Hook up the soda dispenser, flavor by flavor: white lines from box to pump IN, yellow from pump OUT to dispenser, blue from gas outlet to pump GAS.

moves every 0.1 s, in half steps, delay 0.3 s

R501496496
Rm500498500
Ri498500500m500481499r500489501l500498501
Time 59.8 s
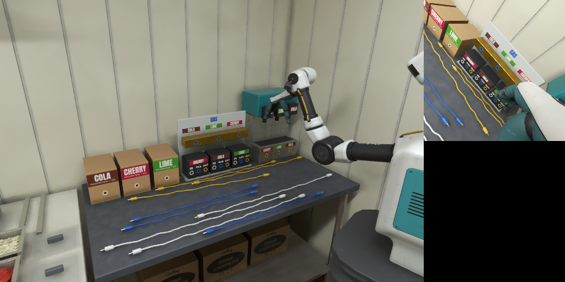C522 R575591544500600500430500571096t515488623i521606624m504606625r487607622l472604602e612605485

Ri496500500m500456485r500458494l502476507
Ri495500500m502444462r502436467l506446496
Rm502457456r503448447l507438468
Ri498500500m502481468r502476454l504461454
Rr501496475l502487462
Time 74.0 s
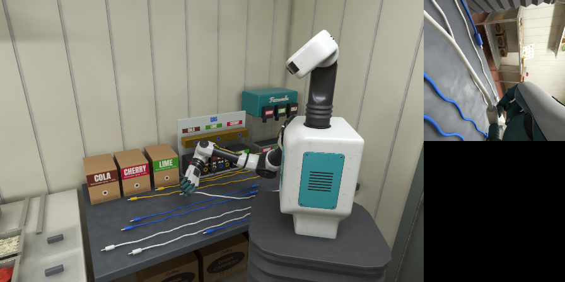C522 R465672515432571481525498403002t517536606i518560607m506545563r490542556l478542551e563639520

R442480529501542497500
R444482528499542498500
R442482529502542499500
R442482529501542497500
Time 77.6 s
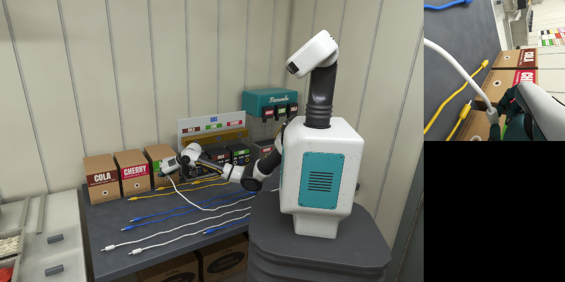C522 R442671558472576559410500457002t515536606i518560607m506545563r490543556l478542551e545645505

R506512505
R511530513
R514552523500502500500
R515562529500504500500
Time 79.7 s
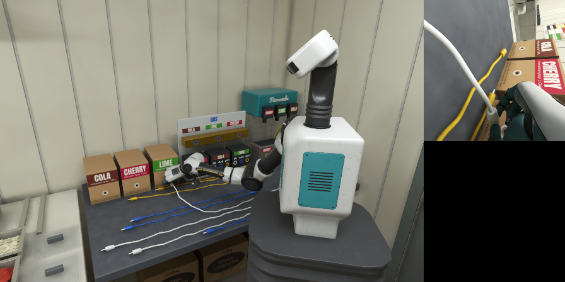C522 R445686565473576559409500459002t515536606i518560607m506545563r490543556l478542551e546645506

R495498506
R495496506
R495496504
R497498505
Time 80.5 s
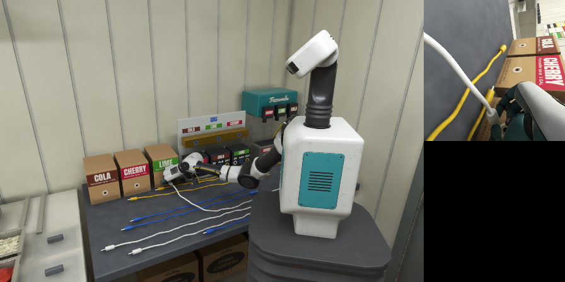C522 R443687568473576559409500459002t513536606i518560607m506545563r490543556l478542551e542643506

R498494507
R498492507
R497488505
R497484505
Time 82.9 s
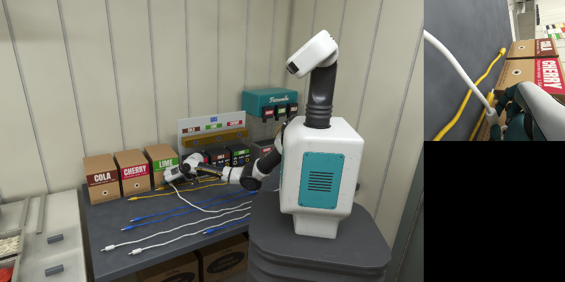C522 R444686566473576559409500459002t514536606i519560607m506545563r490543556l478542551e544644506

hold
hold
hold
R498494501
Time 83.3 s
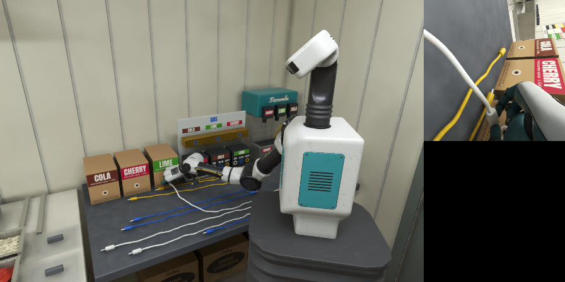C522 R444686566473576559409500459002t514536606i519560607m506545563r490543556l478542551e544644506

R497492505
R495490506
R497490505t502507496i500495498
R497490505
R498492507
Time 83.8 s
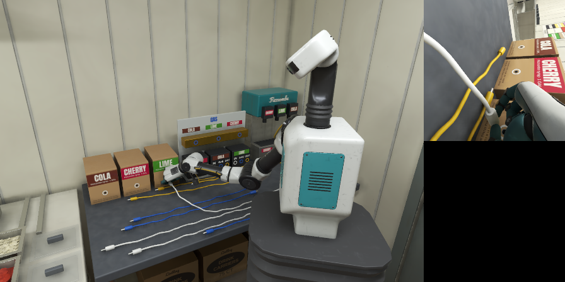C522 R443686567473576559409500459002t514536606i519560607m506545563r490543556l478542551e544644506

R498492507i501494497
R498490507500498500500
R497490505
R497492505
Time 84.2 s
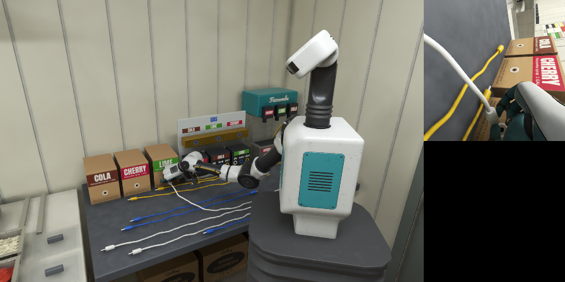C522 R442685568473576559409500459002t514536606i518560608m506545563r490543556l478542551e542643506

R497494505
R498494507
R496494508
R496496508
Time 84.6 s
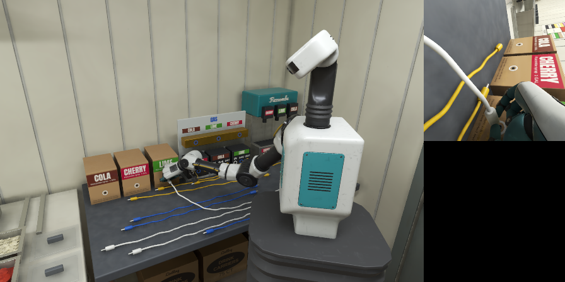C522 R442685570472576559409500458002t514536605i518560608m506545563r490543556l478542551e541641507

R501496497t502509495i502492496
R504496499t502510494i502491495
hold
Rt502511494i501490495
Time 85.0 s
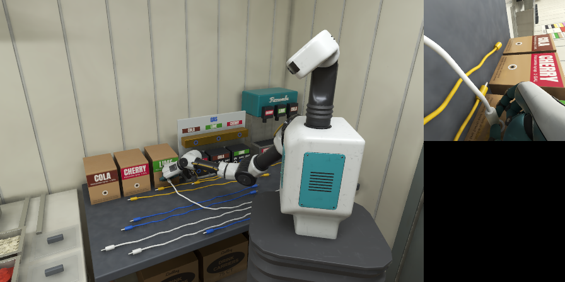C522 R441684571472575560409500457002t514536605i518560608m506545563r490543555l478542550e539640508

hold
hold
Rt503512493i502489495
Rt503514492i503488494
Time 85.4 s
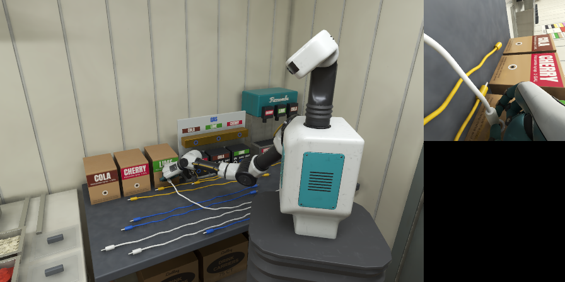C522 R441684571472575560409500458002t514536605i519560607m506545563r490543555l478542550e540641508

R505496496t503516490i503486492
R511496482t503517490i502485492
R516496472i499487493
R512496473t504511494i496491496
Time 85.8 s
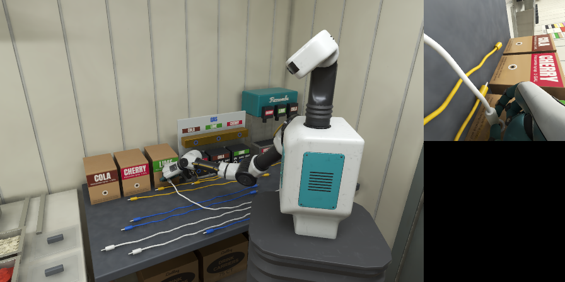C522 R441684571472575559409500458002t514536605i521560608m506545563r490543555l478542550e540641508

Rt504507496i499494497
Rt504507496
hold
Ri501493497
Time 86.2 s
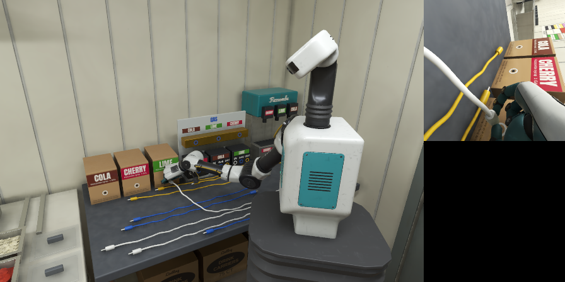C522 R443684567472576559409500458002t513536606i520560608m506545563r490543556l478542551e544643507

hold
hold
hold
hold
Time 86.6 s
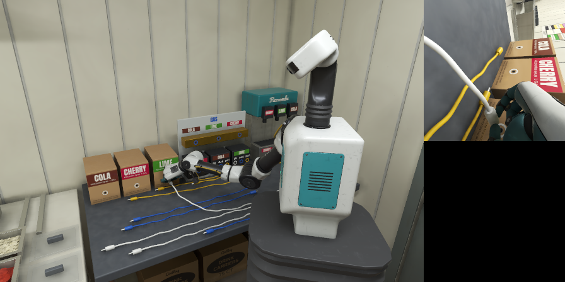C522 R443684567472576559409500458002t515536606i518560608m506545563r490543556l478542551e544643507

hold
hold
hold
hold
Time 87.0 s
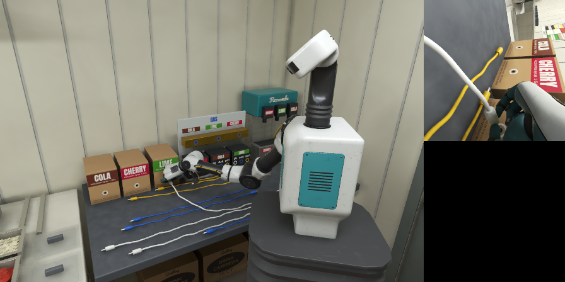C522 R443684567472576559409500458002t515536606i518560608m506545563r490543556l478542551e544643507

hold
hold
hold
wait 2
R500494500
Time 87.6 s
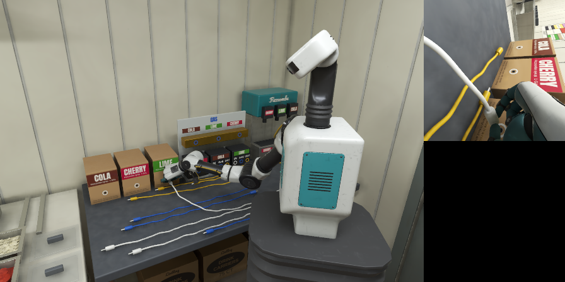C522 R443684567472576559409500458002t515536606i518560608m506545563r490543556l478542551e544643507

R497494503
R495492506
R495494504
R495492504
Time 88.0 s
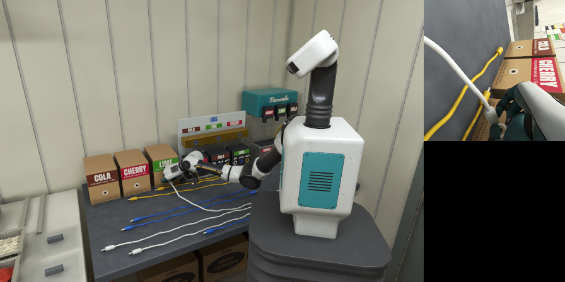C522 R443684567472576559409500458002t515536606i518560608m506545563r490543556l478542551e544643507

R495492504
R495492506
R497494505501502497500
R497494505
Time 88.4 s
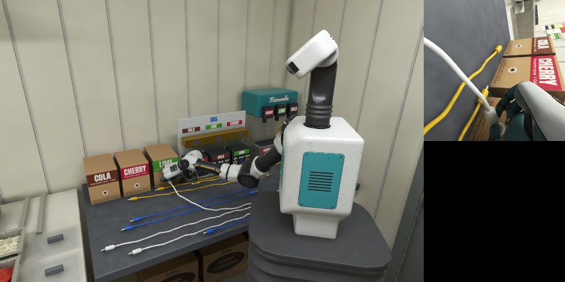C522 R442684569472576559409500458002t515536606i518560608m506545563r490543556l478542551e542642507

R497494503500500500500
R496494508
R499496509t501508495i502493496
R501496497t501510494i502491495
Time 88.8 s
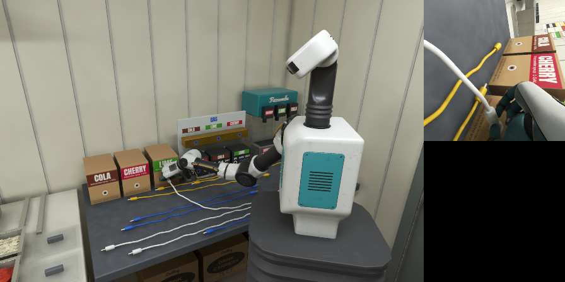C522 R441683570474576559409501458003t515536606i518560608m506545563r490543556l478542551e540641507

R501494497t501511494i502490495
R501494497
hold
hold
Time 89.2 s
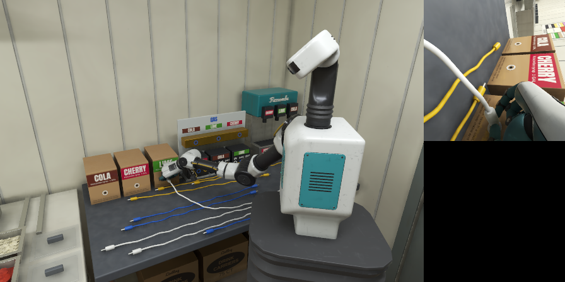C522 R440683570472575560409500458003t515535606i519560608m506545563r490543555l478542550e539640508

hold
Rt503512493i502489494
R505494494t503514492i502487493
R511492482t504516490i502486492
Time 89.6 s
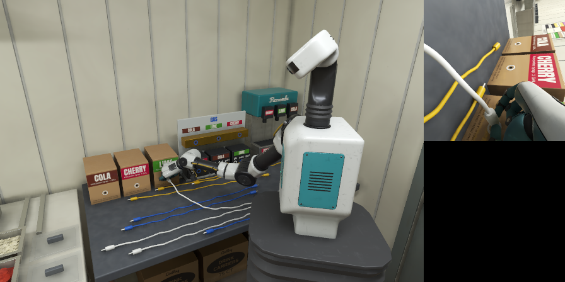C522 R440683570473575560409500458002t514536606i519560608m506545563r490543555l478542550e539640507

R516494470
R511496475t503512493i502489495
Rt502508496i501493497
hold
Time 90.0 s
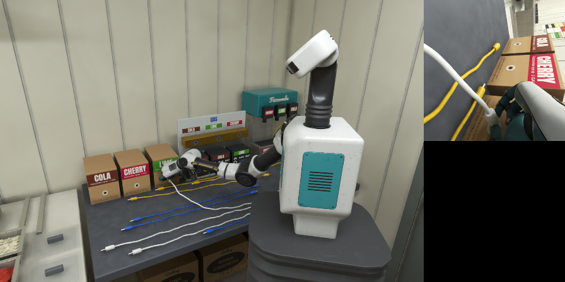C522 R441683569473576559409500458002t514536606i518560607m506545563r490543555l478542551e541641507

R501496497
hold
hold
hold
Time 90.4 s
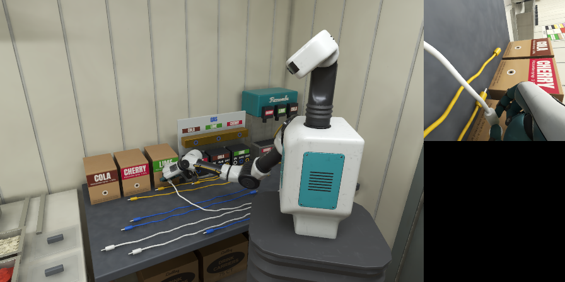C522 R442683567473576559409500458002t514536606i518560608m506545563r490543555l478542551e543643506

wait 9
R502496499
R501498502
R500498506
R499498509
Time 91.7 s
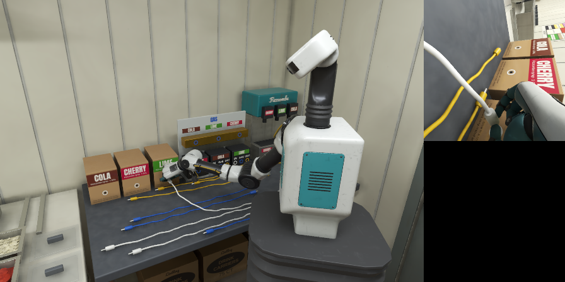C522 R442682566473576559409500458002t514536606i518560608m506545563r490543555l478542551e543643506

R499496511
R499496509
R501496508
R500496506
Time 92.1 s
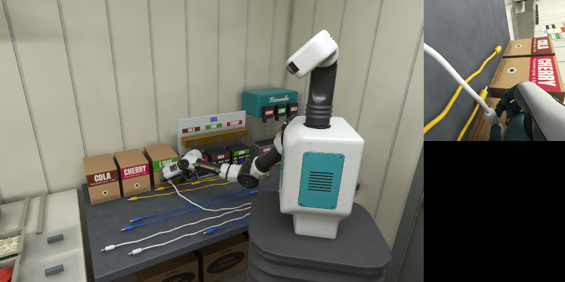C522 R442683568473576559409500458002t514536606i518560608m506545563r490543555l478542551e542642507

R498496507
R495496506
R495496506
R494498506t503510494i502492496
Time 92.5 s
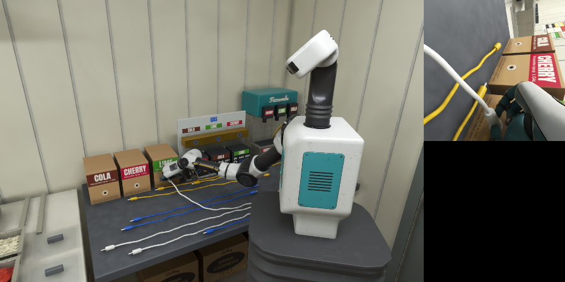C522 R442683570473576559409500458002t514536606i518560608m506545563r490543555l478542551e541641508

R501498497t503512493i502490495
R501498496
hold
hold
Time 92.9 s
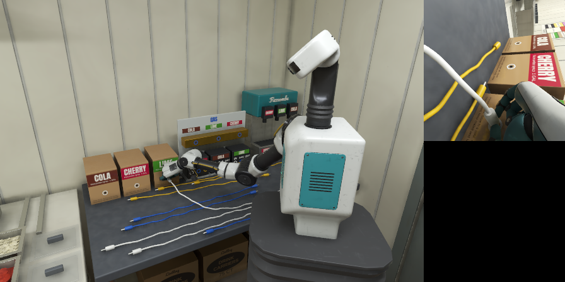C522 R441683571472575560409500458002t514536606i519560608m506545563r490543555l478542550e539640508

hold
hold
R507498481t503514492i502488494
R512498467t503516490i502487492
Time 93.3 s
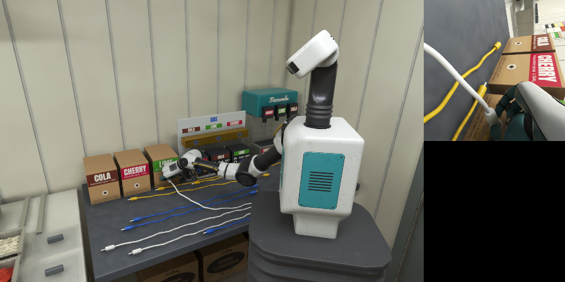C522 R441683571472575560409500458002t514536606i518560608m506545563r490543555l478542550e540641508

R513498469t503515491i502487493
Rt503510494i502492496
Rt502508495i501494497
R501496497
hold
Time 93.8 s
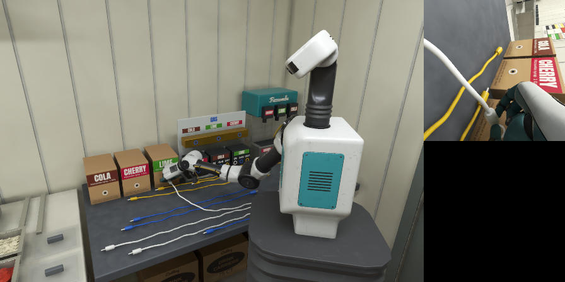C522 R442684567473576559409500458002t514536606i518560607m506545563r490543556l478542551e543643506

hold
hold
hold
hold
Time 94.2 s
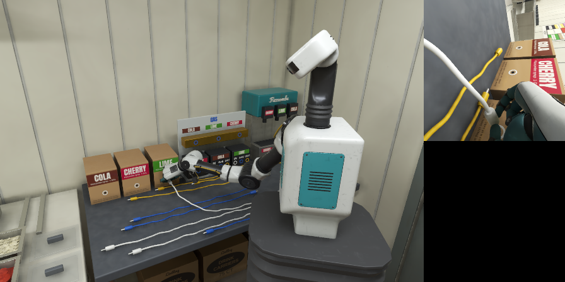C522 R443684566473576559409500458002t514536606i518560607m506545563r490543556l478542551e543644506

hold
hold
hold
R502494499
R501496504
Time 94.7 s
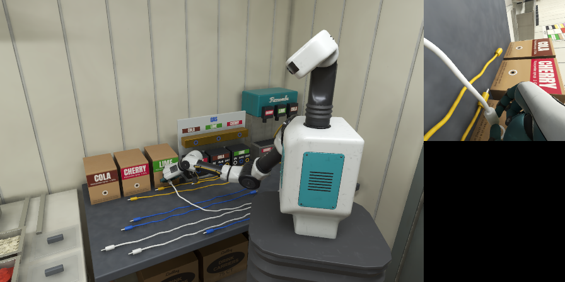C522 R443684566473576559409500458002t514536606i518560607m506545563r490543556l478542551e543644506

R500496506
R500496506
R500496506
R501494508
R501494508
R501494508
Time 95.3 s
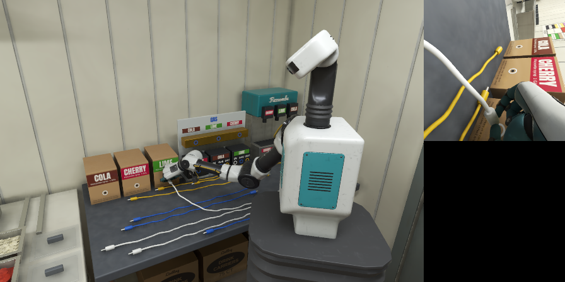C522 R443684568473576559409500458002t514536606i518560607m506545563r490543556l478542551e543643507

R500496506
R498496507
R498496507
R498496507
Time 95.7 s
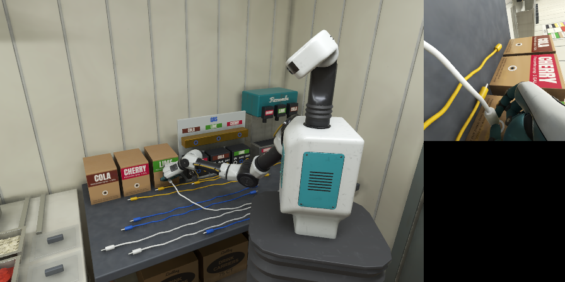C522 R442684570473576559409500458002t514536606i518560607m506545563r490543556l478542551e542642508

R496496508t502510495i502492497
R501496497t502511493i502490495
R504496501t502513492i502488494
Ri502489494
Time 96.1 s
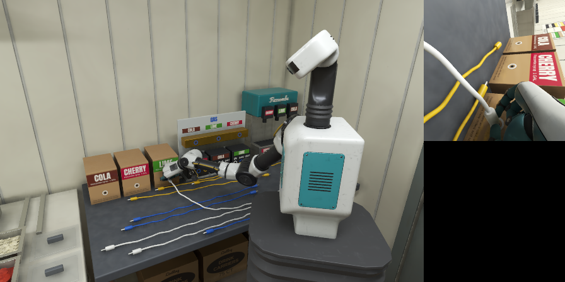C522 R442684571473576559409500458002t514536606i518560607m506545563r490543555l478542550e540641508

hold
R500496500
hold
hold
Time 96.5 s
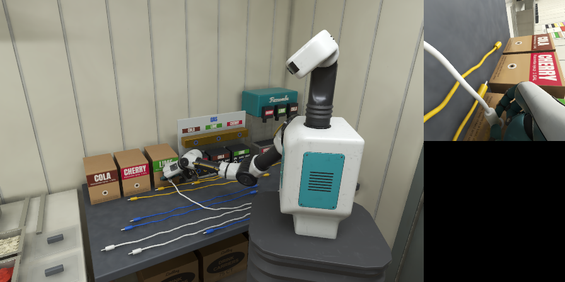C522 R442684571472575560409500458002t514536606i518560607m506545563r490543555l478542550e541641508

R510496486498500501500t504515491i501487493
R516496472t505516490i501486492
R516496472t504515491i500487493
R507494483t504510494i499492496
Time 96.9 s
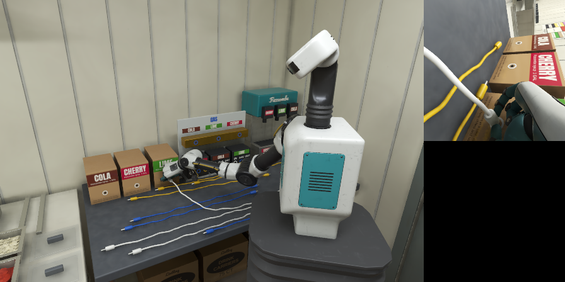C522 R442684571473575560409500458002t513536605i520560607m506545563r490543555l478542550e541641508

Rt503508496i499494498
Ri501494498
hold
hold
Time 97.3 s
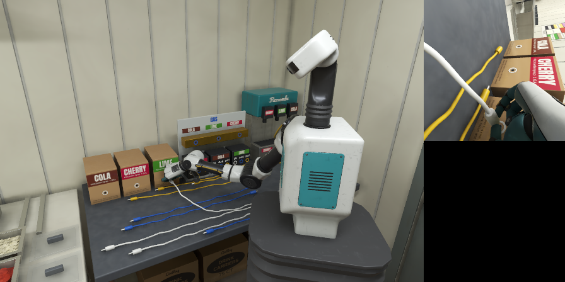C522 R444683568472576559409500458002t514536606i518560607m506545563r490543555l478542551e545644507

hold
R505496494
R511496475
R520498452
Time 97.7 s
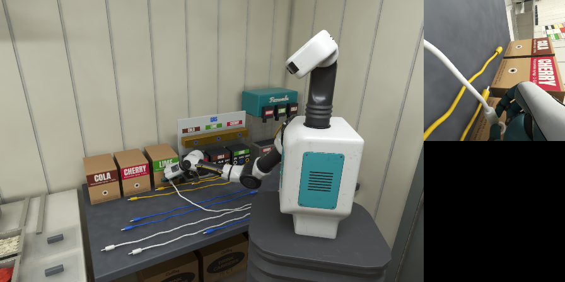C522 R444684567472576559409500458002t515536606i518560608m506545563r490543555l478542551e545643507

R525506421
R527512401
R524524396t502509495i502492496
R521536407
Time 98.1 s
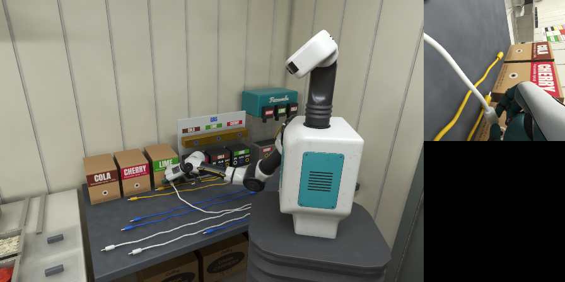C522 R446684562472576559409500458002t515536606i518560608m506545563r490543556l478542551e548646506

R512544439t502510494i502491495
R506544473
R502530493
Rt501508496i500493497
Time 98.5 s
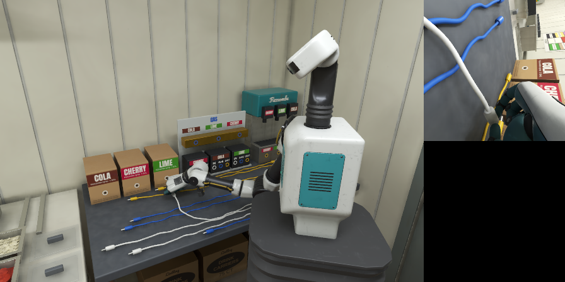C522 R451690543472576559409500458002t515536606i519560608m506545563r490543556l478542551e556654495

Rt502508496i501493497
Rt502510495i501491496
Rt503512494i502489495
R499498498t503513493
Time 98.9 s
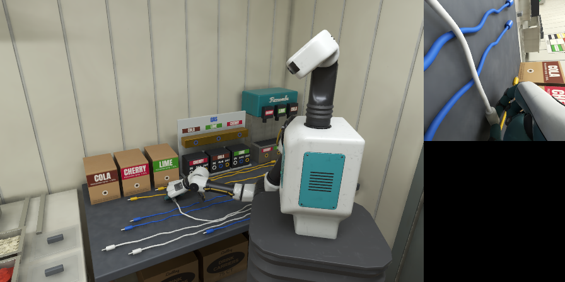C522 R451694541472576559409499458002t514536605i518560607m506545563r490543556l478542551e557656491

Ri502489494
hold
hold
hold
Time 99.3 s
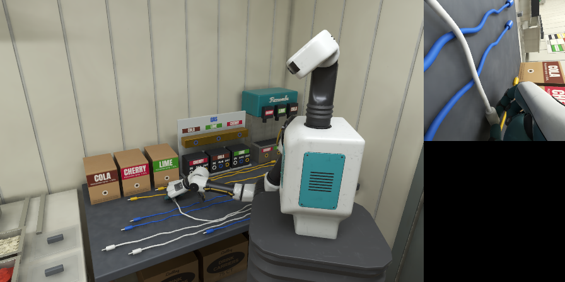C522 R451694541472576559409500458002t514536605i518560608m506545563r490543556l478542551e557656491

R499496498
hold
hold
Rt502509495i502492496
Rt500503499i500497499
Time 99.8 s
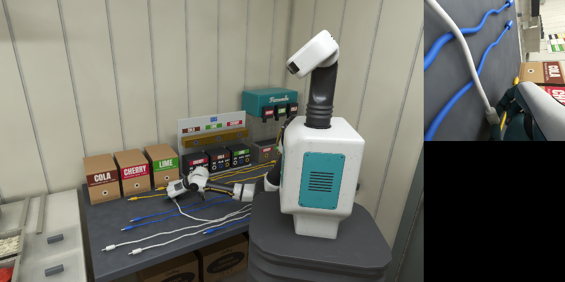C522 R451694541472576559409500458002t514536605i518560607m506545563r490543556l478542551e557656491

Rt500499500i500501500
Rt500496500i499503500
Rt500494500i499505500m500500501r500500501
Rt502493501i500505500m500499505r500499502l500499501
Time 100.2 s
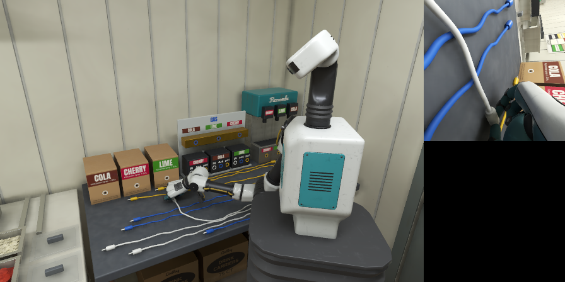C522 R451694541472576559409500458002t514536606i518560607m506545563r490543556l478542551e557656491

Rm500499506r500498506l501498505
Ri500501500m500500506r500499504l500498504
Rt502500500m500500506r500499506l501499506
R502498499m500499505r500499505
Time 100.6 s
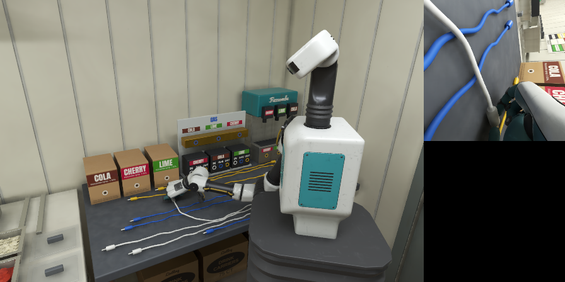C522 R451694541472576559409500458010t515530606i518565608m506545564r490543556l478542551e557656491

R503502501t501505500i500495500m500499504r500499505l501499504
hold
Ri500495500
Rt500502500i500495500
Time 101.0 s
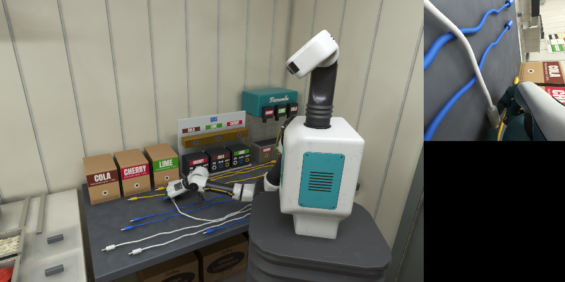C522 R451694541472576559409500458012t517528606i518566608m506544572r490541563l478540557e557656491

Ri500495500
Rt500498499i500499499
Rt501501498i501497498m500500499r500500499l500501499
Rt501505497i501495497m500500497r500500497l501500497
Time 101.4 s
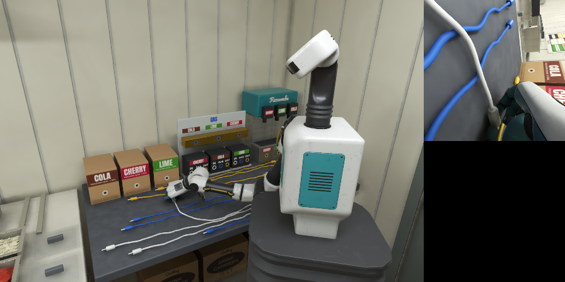C522 R451695542472576559409500458005t517532607i518561608m506543574r490540566l479539559e557656491

Rt501507497i501494497
Rt500507498i501493497m500500497r500500497l501501497
Rt500504499i501495498m500500497r500500497l501500497
Rt500502500i500497500m500500497
